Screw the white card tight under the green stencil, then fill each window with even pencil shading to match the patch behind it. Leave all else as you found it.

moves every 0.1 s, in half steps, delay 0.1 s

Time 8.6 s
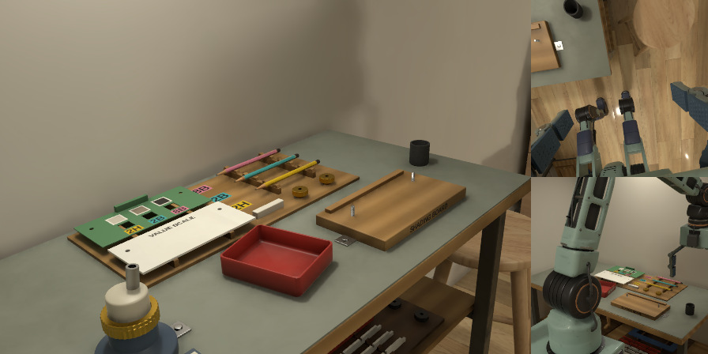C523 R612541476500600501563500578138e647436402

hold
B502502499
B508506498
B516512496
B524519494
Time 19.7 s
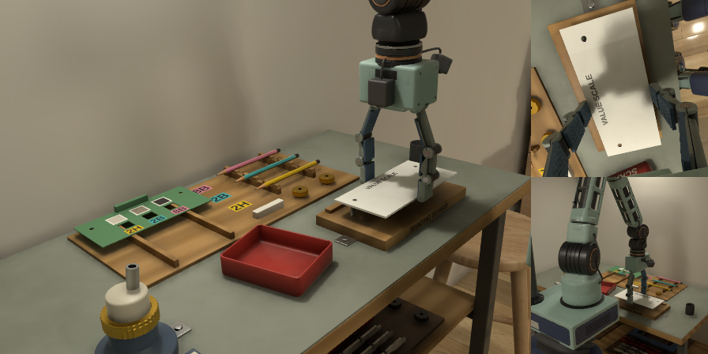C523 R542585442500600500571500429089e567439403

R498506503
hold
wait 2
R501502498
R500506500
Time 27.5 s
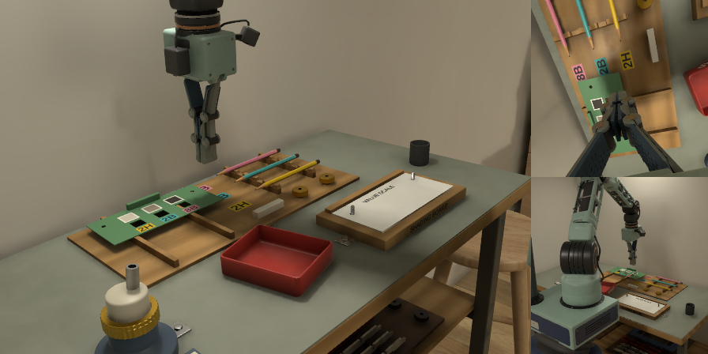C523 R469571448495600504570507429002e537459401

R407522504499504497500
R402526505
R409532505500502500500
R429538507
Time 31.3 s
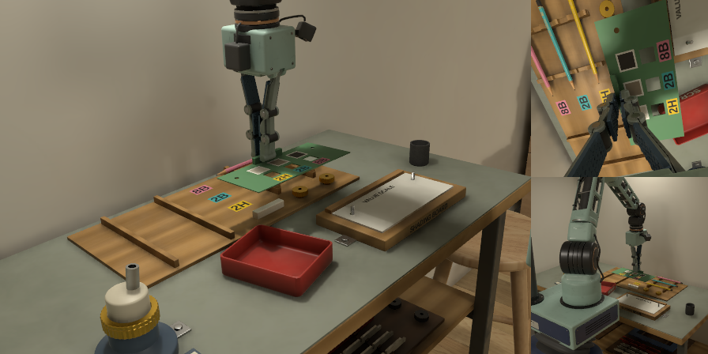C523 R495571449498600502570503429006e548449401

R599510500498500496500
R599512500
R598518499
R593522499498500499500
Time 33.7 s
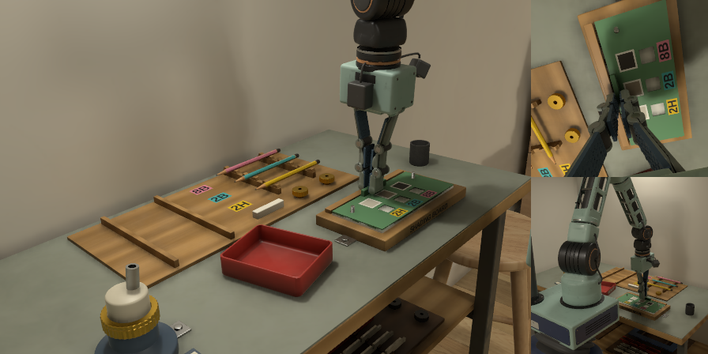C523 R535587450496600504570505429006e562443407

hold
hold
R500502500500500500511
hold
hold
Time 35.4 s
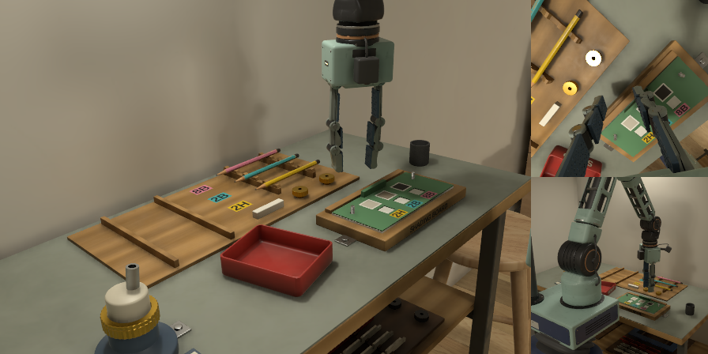C523 R528579457497600500596503527044e568442413

R480500526500424500500
R478500526501422498500
R480502526501424498500
R481502524500422500500
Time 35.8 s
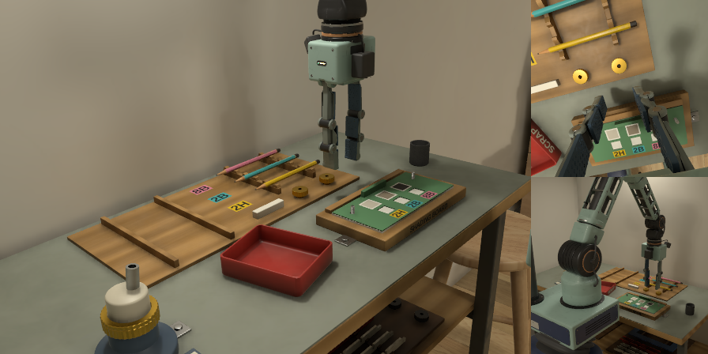C523 R524579463499600499566501575044e568445420

R481506524502424501500
R480508526502426501500
R480516523502438501500
R483520520502452501500
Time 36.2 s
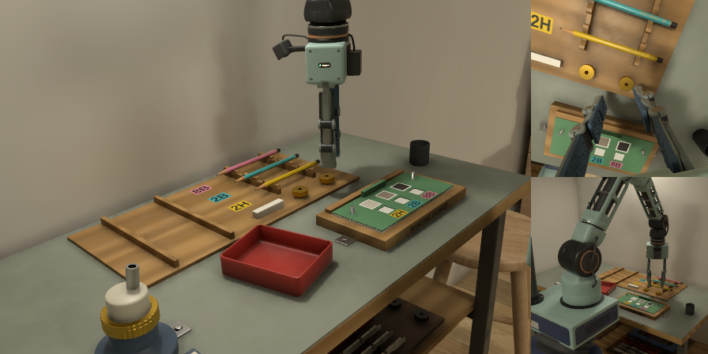C523 R520580468500600499516501599044e568449426

R491514511500474500500
hold
hold
hold
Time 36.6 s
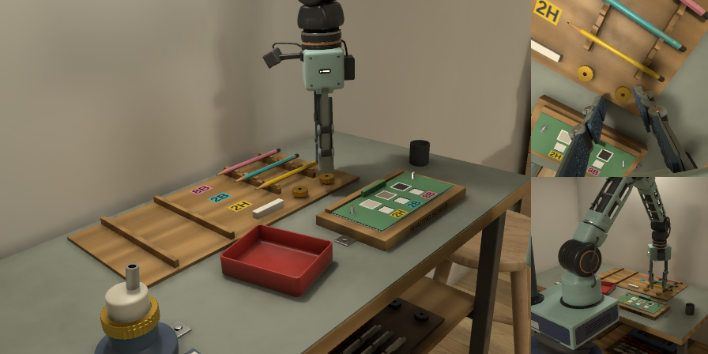C523 R518583470500600499500501600044e567452430

R504520505502500501493
R507538508
R506538506
R501526503
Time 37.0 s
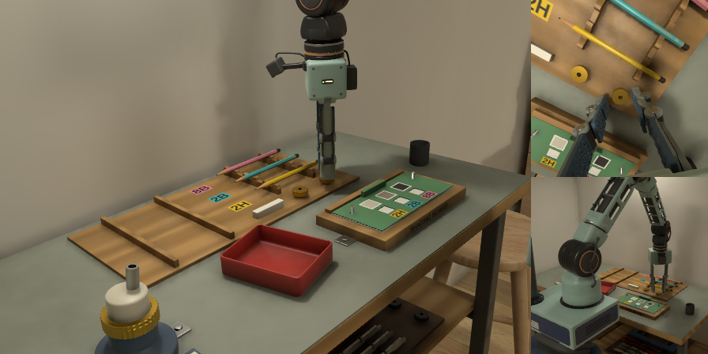C523 R519588471500600500500500600037e566453432

R500514500
hold
hold
R500498500501500498477
R500500500
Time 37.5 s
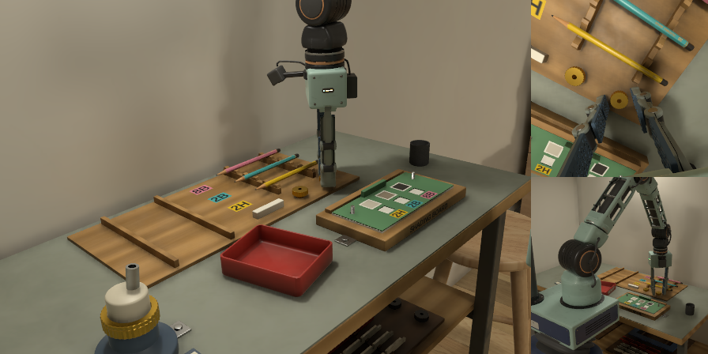C523 R519591471499600500500500600037e565455434

R500500500500500500500
hold
hold
hold
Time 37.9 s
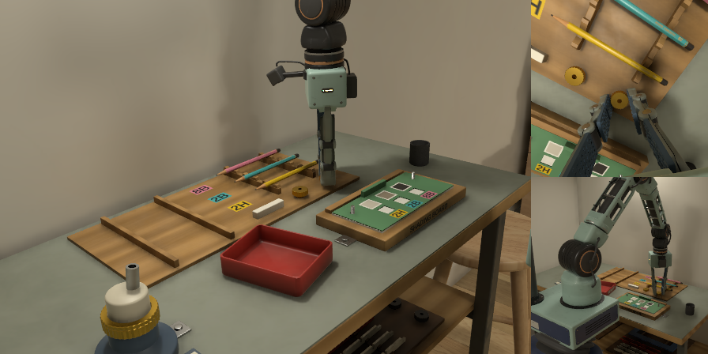C523 R519591471500600500500500600026e564455433

hold
hold
R501478498500488500500
R501458494500472500500
R503454483500452500500
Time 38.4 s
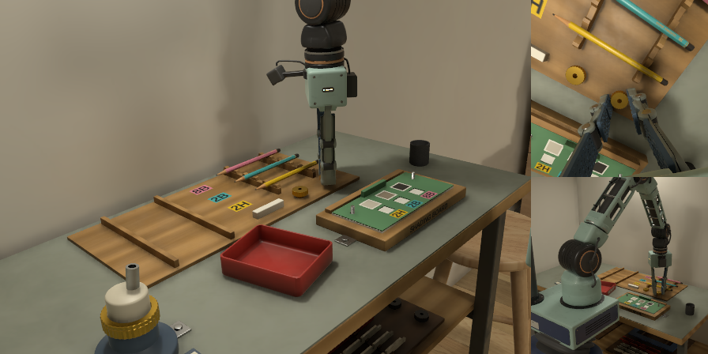C523 R519589471500600500497500600026e565454433

R506466474498434499500
R508474466498424499500
R511478462499424502500
R511484458499424502500
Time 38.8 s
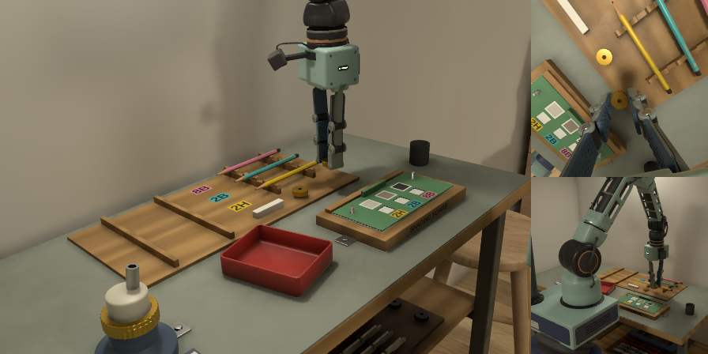C523 R520581466500600500453500588026e572449430

R510488455498424499500
R509490457498426499500
R510492455498424499500
R512494456500424500500
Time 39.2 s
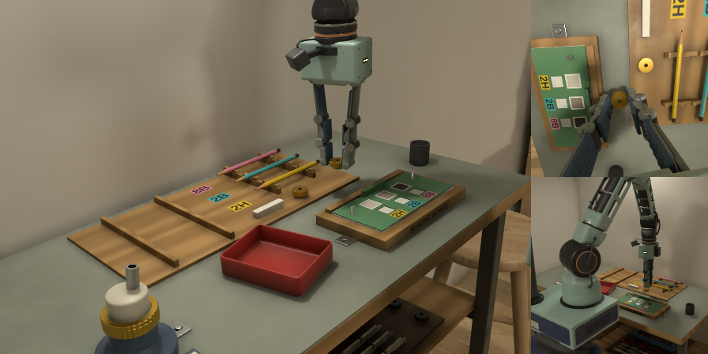C523 R522578456500600500413500549026e578445427

R512496456500422500500
R510498455498424499500
R510498455497424501500
R510500455497422501500
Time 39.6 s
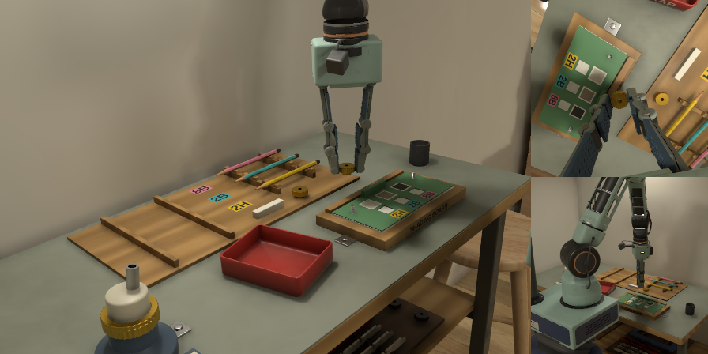C523 R525577447500600501400500493026e582443425

R513502454498424499500
R512506456498424499500
R509508457500428500500
R509518461499444502500
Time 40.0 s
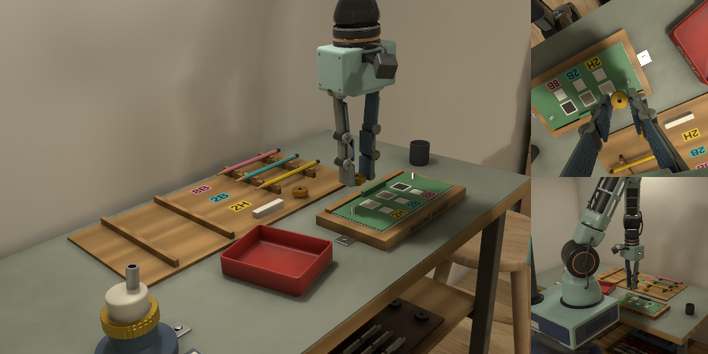C523 R527577437500600500420500440026e585442424

R507524467497464501500
R505518480498482499500
hold
hold
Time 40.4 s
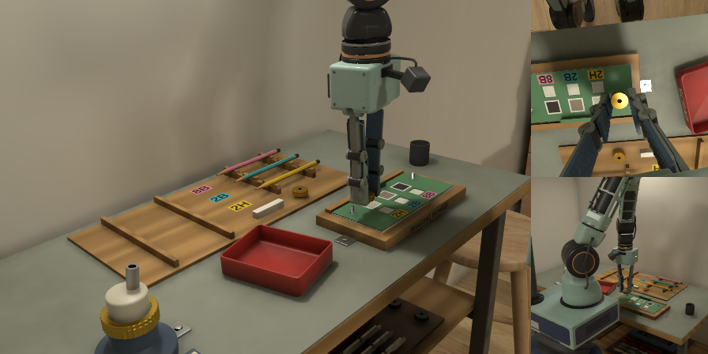C523 R529581430500600500442500419026e584443426

hold
hold
hold
R496502502
R493502505
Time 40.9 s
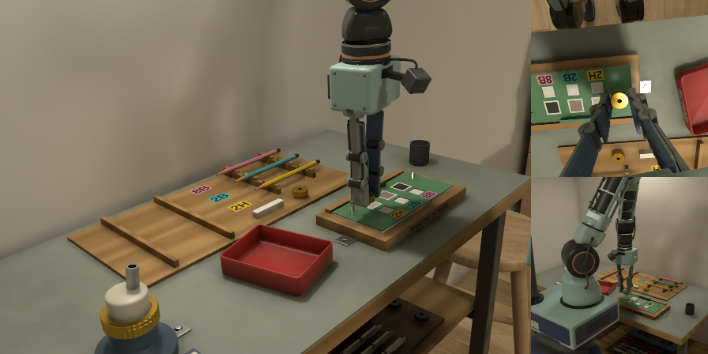C523 R529581430500600500442500419026e584443426

R492502507
R492500507
R490500506
R490502506
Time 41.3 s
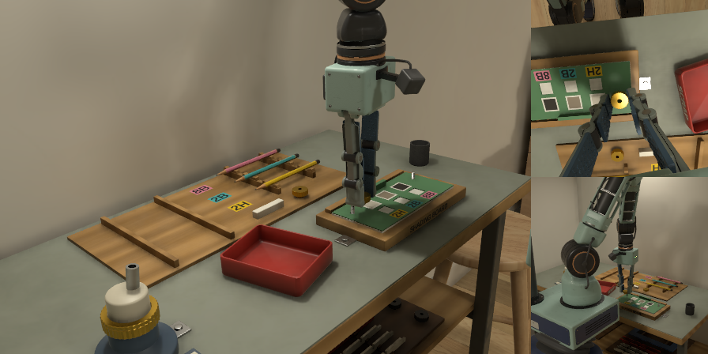C523 R527582431500600500442500419026e583444427

R492504507
R492504507
R494506503
R497508501
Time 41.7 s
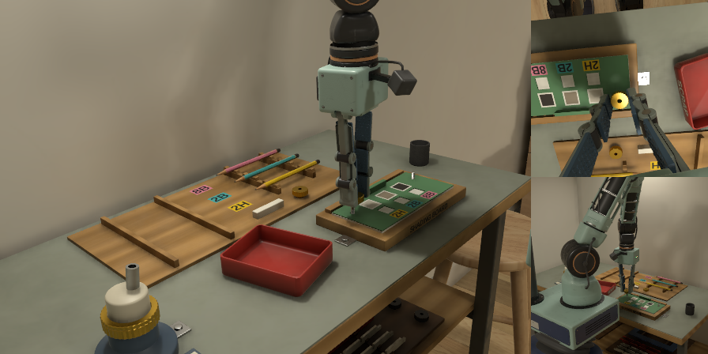C523 R525582433500600500442500419026e582445429

R499510502
R500510500
R500510500
R500510500
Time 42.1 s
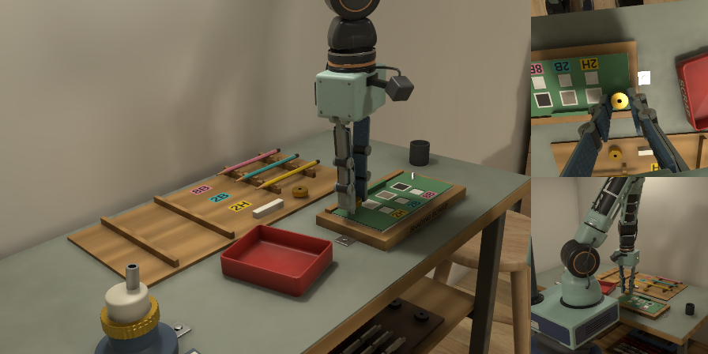C523 R525585433500600500442500419026e580446430

R500510500
R500510500
R500500500
hold
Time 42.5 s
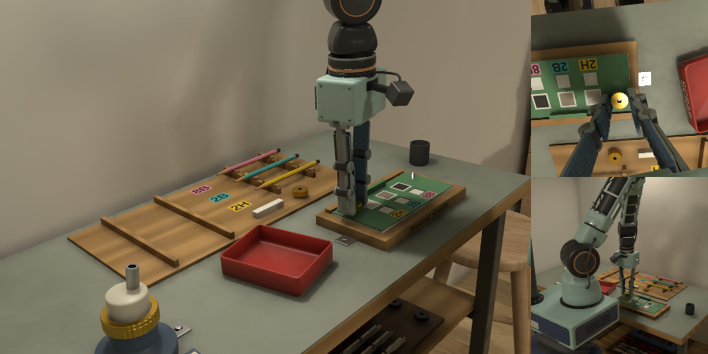C523 R525586433500600500442500419026e579447431

hold
hold
hold
hold
R500500500500544500500
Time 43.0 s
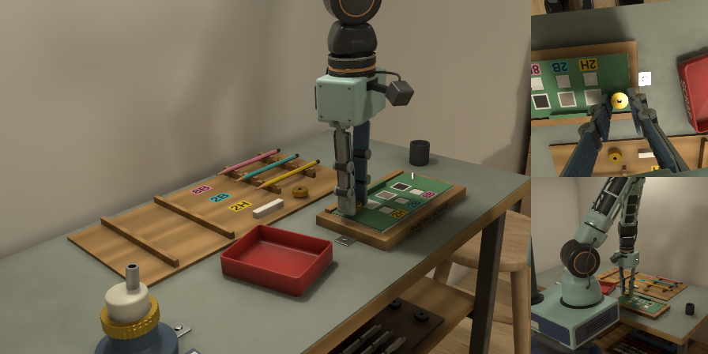C523 R525586433500600500442500419026e579447431

R500500500500590500500
R500500500503608499500
R500500500503608499500
R500500500503610499500
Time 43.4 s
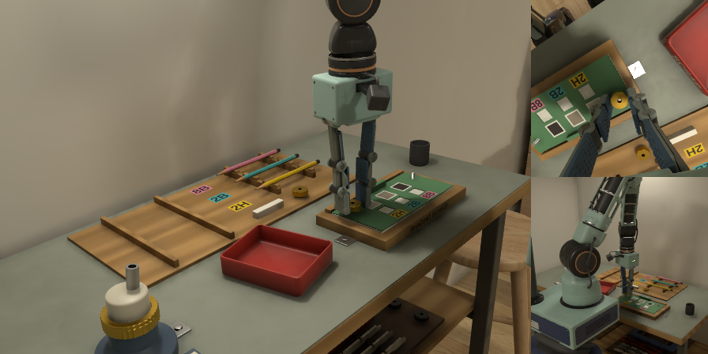C523 R525586433500600500409500459026e577445426

R500500500501608498500
R500500500501606498500
R502500501501608498500
R502498501501610498500
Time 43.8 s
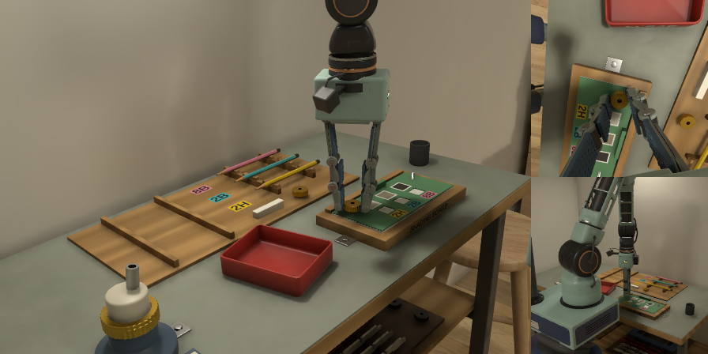C523 R525586433500600500407500538026e573443419

R502498501501608498500
R502498501501608498500
R502498501501608498500
R502498501501608498500
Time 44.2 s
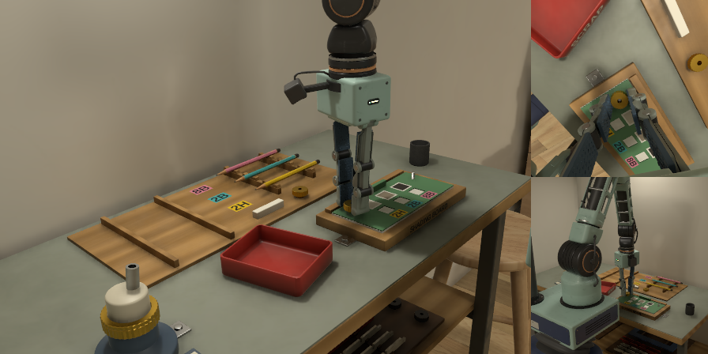C523 R525586433500600500464500593026e569442414

R502498501501610498500
R502498501501610498500
R500498500503606499500
R500498500503608499500
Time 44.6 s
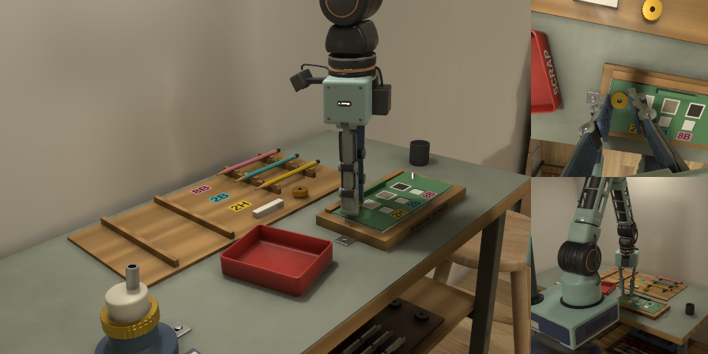C523 R525586433500600500543500590026e565442409

R500498500501608498500
R500498500501610498500
R500498500501608498500
R500498500503608499500
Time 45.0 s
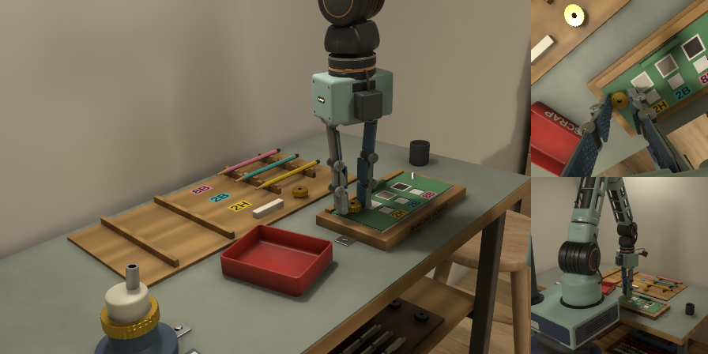C523 R525586433500600500595500530026e562442404

R500498500503606499500
R500498500501608498500
R500498500501608498500
R500498500501608498500
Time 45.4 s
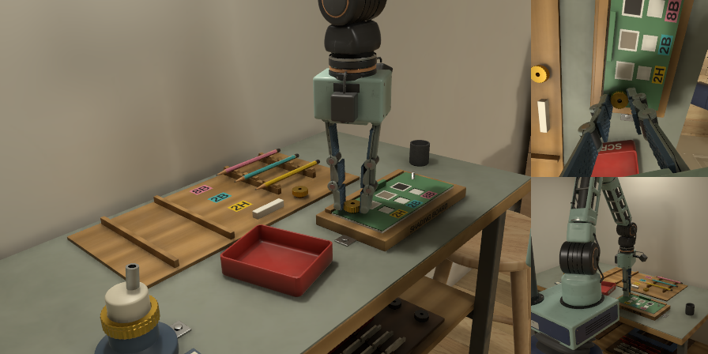C523 R525586433500600500587500451026e558442398

R500498500501608498500
R500498500501610498500
R500498500503606499500
R500498500503606499500
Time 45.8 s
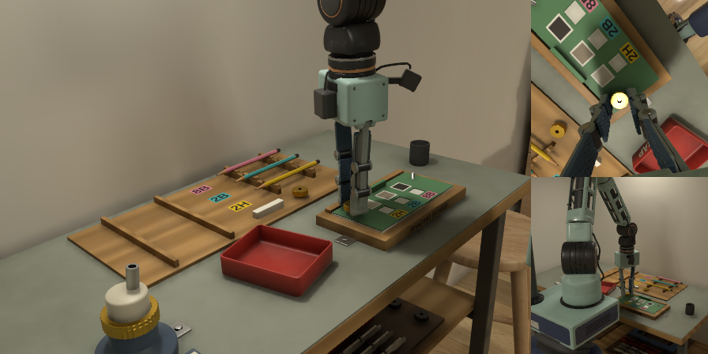C523 R525586433500600500524500403026e554444392

R500498500503608499500
R500498500503608499500
R499496502503600499500
R499496502503564499500
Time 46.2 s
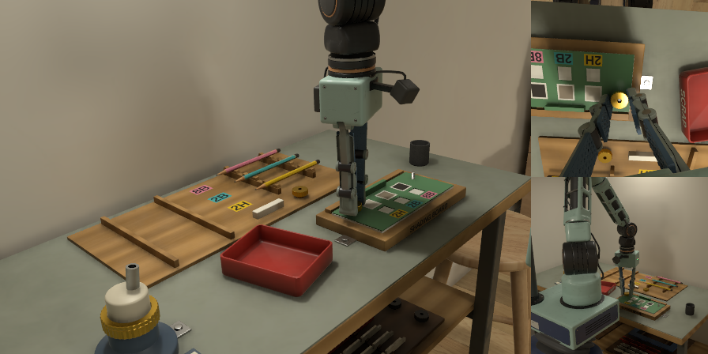C523 R525586433500600500446500416026e550446386

hold
hold
hold
R500500500501500498500
hold
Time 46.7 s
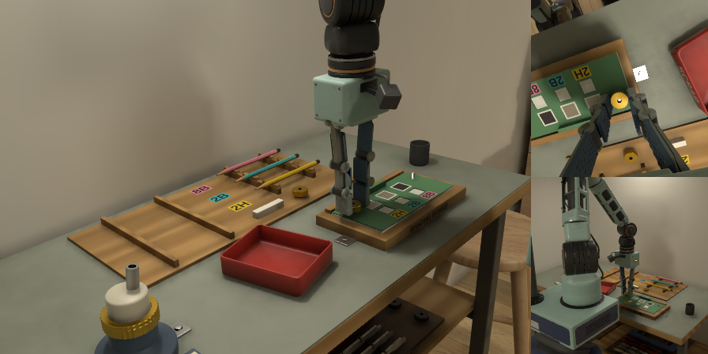C523 R525586433500600500425500434026e548447383

hold
hold
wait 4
R500500500500500500510
R500500500500500500509
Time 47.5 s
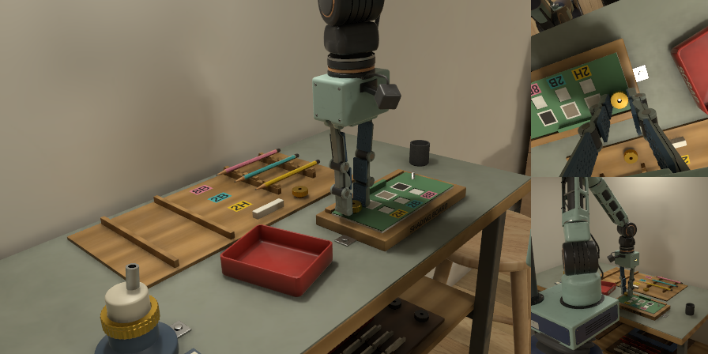C523 R525586433501600500425501434026e548448383

hold
hold
R500500500500490500500
R500498500499450502500
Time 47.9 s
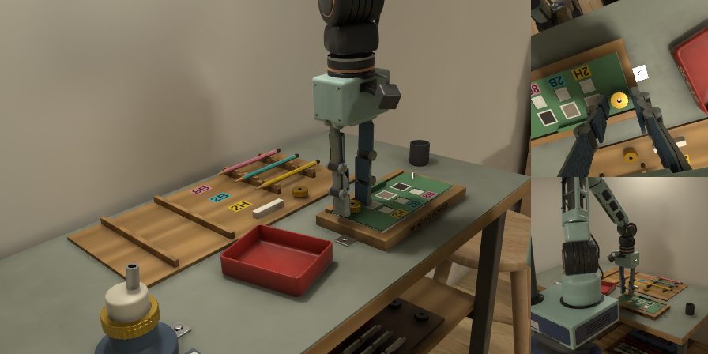C523 R525586433501600500425500434035e548448383

R502498501499412502500
R502498501499396502500
R500500500500394500500
R500500500500392500500
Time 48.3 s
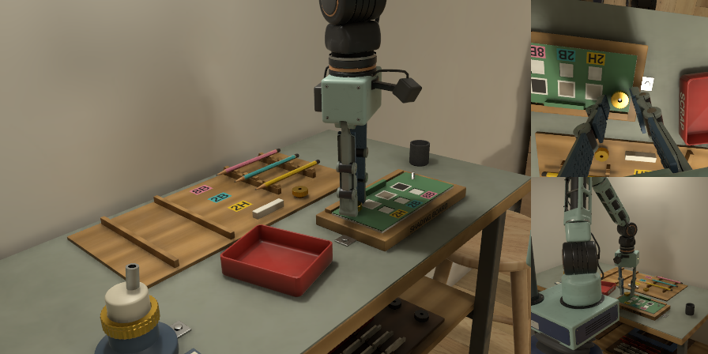C523 R525586433500600500470500405035e551445388

R500500500499394502500
R500498500499394502500
R500498500500394500500
R500500500498394499500
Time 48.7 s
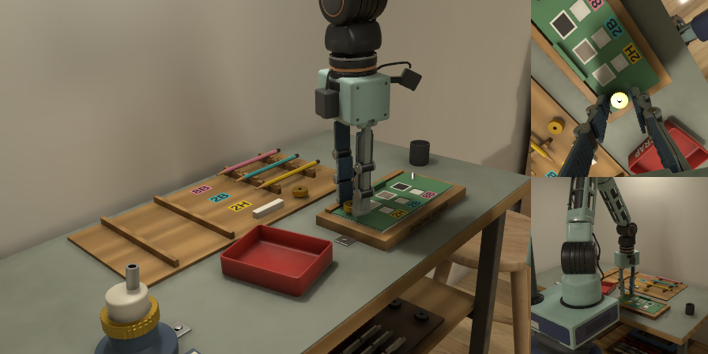C523 R525586433500600500548500412035e556443394

R500500500498394499500
R500500500499396502500
R500500500499394502500
R500500500500392500500
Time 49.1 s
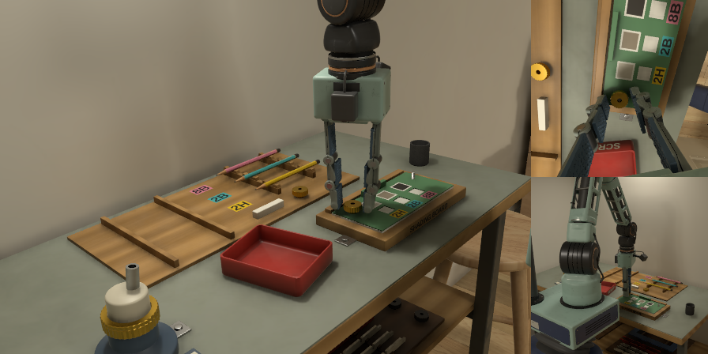C523 R525586433500600500596500472035e560442399

R500500500500392500500
R500500500498394499500
R500500500498396499500
R500500500498392499500
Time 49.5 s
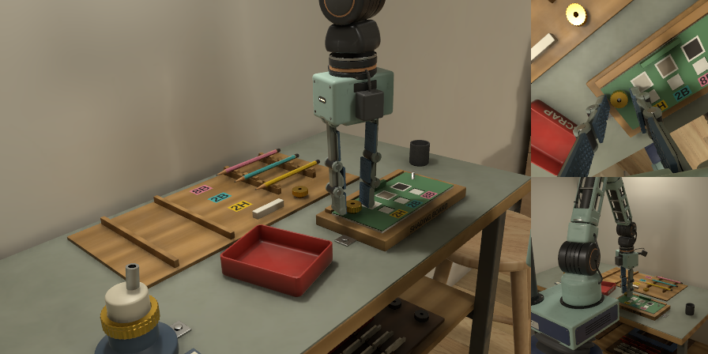C523 R525586433500600500587500550035e563442405

R500500500499394502500
R500500500499394502500
R500500500500394500500
R500500500498392499500
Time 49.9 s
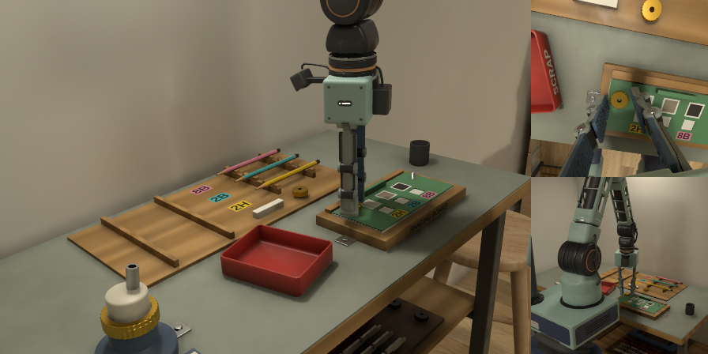C523 R525586433500600500524500597035e566442410

R500500500498394499500
R500500500499396502500
R501502498499394502500
R502502501500392500500
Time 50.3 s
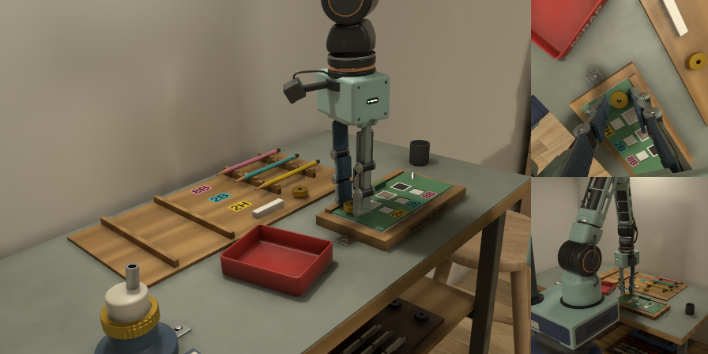C523 R525586433500600500448500585035e570442415

R500500500498392499500
R500500500498392499500
R500500500499394502500
R500500500499394502500
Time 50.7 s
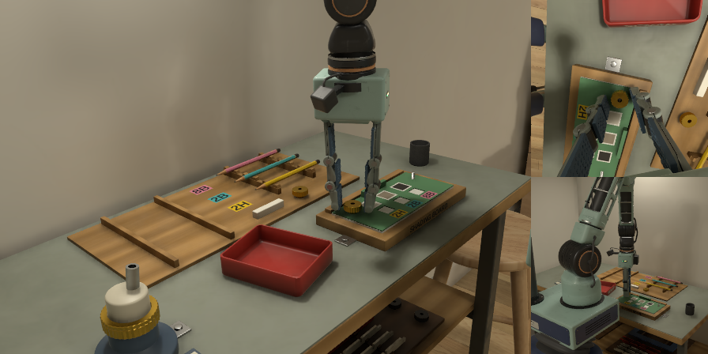C523 R525586433500600500402500521035e573444421

R500500500500392500500
R500500500500394500500
R500500500498394499500
R500500500498394499500
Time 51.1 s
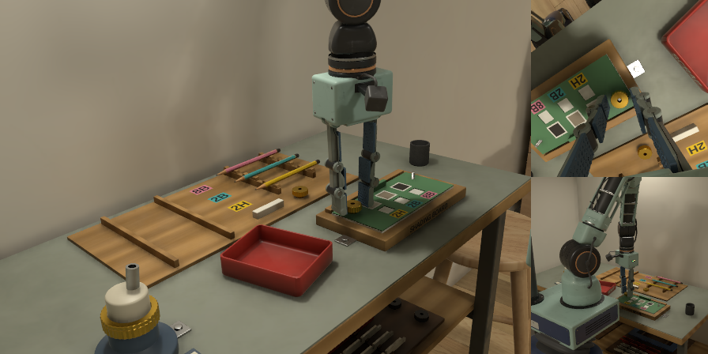C523 R525586433500600500417500444035e578446427

R500502500499404502500
R500500500499442502500
R500500500
R498500499500498500500
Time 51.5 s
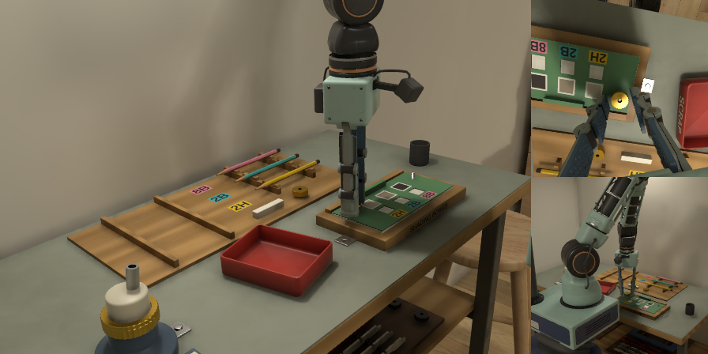C523 R525586433500600500467500406035e582448434

R500500500500500500479
hold
hold
R500500500
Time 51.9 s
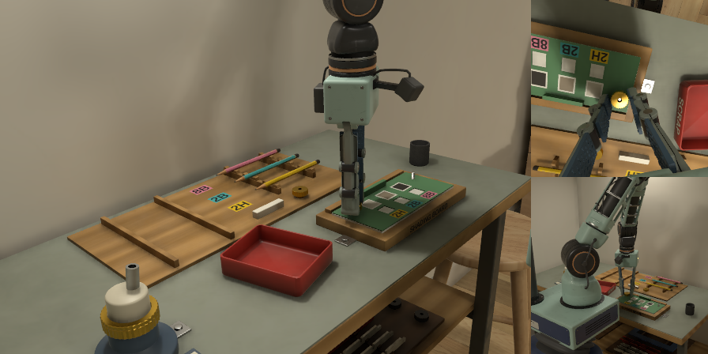C523 R525586433500600500468500405026e582448434

hold
hold
R500500500500544500500
R500500500500590500500
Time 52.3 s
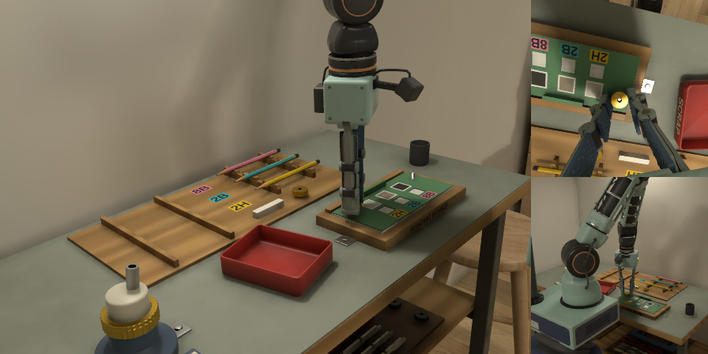C523 R525586433500600500468500405025e582448434

R500500500501606498500
R500500500501606498500
R500500500503608499500
R500500500503606499500
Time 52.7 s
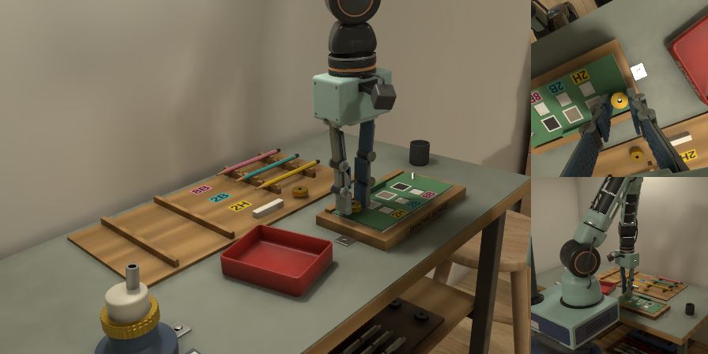C523 R525586433500600499413500450025e578446427

R500500500501606498500
R500500500501606498500
R502500501501608498500
R502500501501608498500
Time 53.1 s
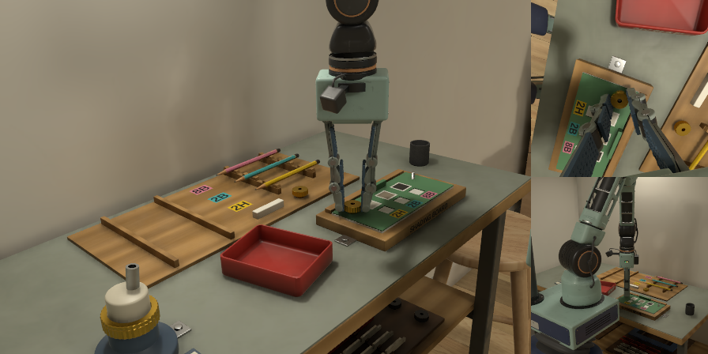C523 R525586433499600500404500527024e573443421

R502500501501608498500
R502500501501608498500
R502498501501604498500
R502498501501606498500
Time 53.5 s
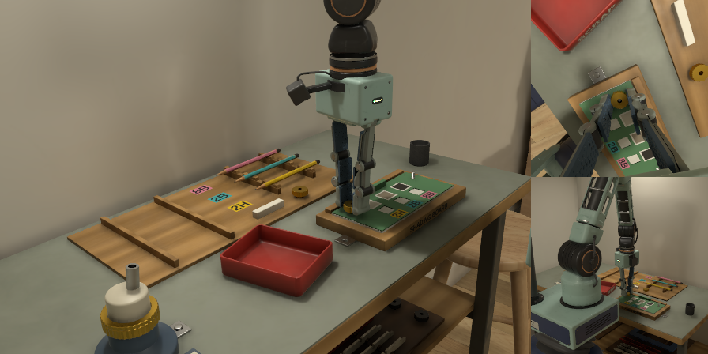C523 R525586433499600500453500588024e570442415

R502498501501608498500
R502498501501606498500
R502498501501606498500
R502498501501608498500
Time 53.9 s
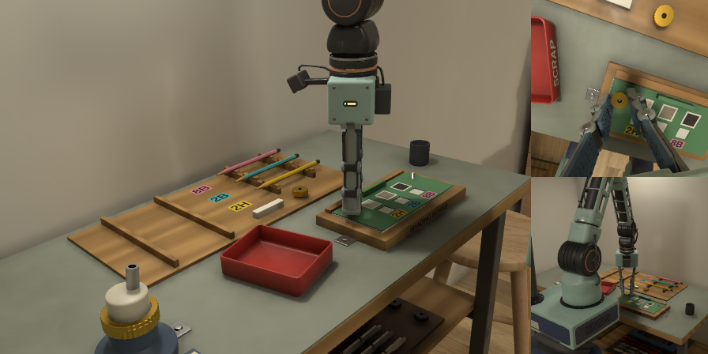C523 R525586433499600500530500595024e567442410

R502498501501606498500
R500498500501606498500
R501498498501606498500
R500498500501606498500
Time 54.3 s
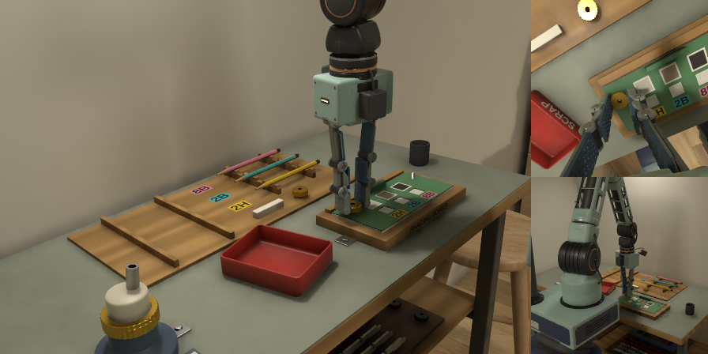C523 R525586433499600500590501544024e563442405

R500498500501604498500
R500498500501606498500
R500498500501608498500
R500498500501606498500
